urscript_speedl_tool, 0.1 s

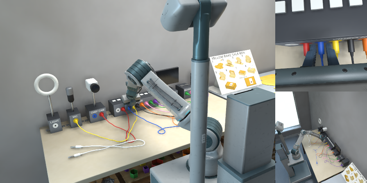R -99 651 1446, -22 86 47, 91 0 42, 22. Base. Camera 703, -2 35 94, 100 6 0

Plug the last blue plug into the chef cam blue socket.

speedl(in_tool([0.007, -0.001, -0.057, 0.00, 0.00, 0.00]), a=5)
rq_move(192)
set_base([0.000, 0.000, 0.00])
